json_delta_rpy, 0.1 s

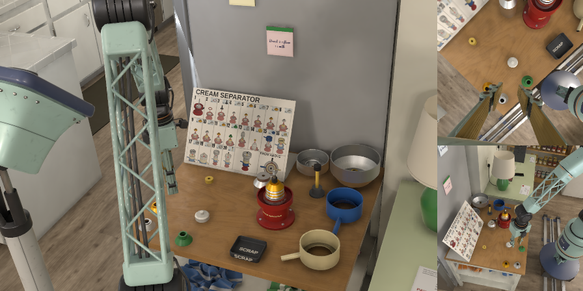R 656 -9 917, 0 -2 -100, -98 -19 1, 46. Base. Camera -825 -172 1992, 84 0 -54, -6 -100 -8

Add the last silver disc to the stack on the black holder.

{"arm": {"position": {"x": 1.3, "y": 21.7, "z": -17.4}}}
